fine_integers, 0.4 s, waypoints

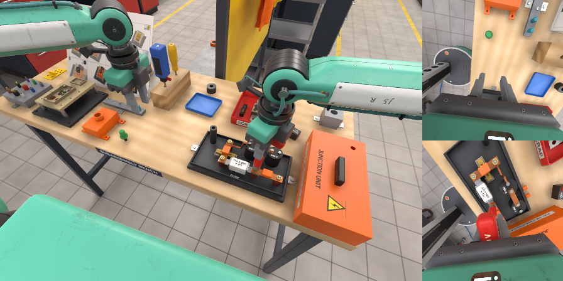R 456 5 135, 0 -1 -100, 91 -41 0, 21. L 482 355 170, -1 0 -100, 100 -7 0, 34. Base. Camera 128 27 542, 60 21 -77, 32 -95 0
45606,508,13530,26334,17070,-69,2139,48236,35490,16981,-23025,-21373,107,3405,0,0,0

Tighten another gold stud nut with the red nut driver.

45595,470,12303,25177,18715,-38,0,48225,35497,16977,-23026,-21374,107,3405,1,7,-2
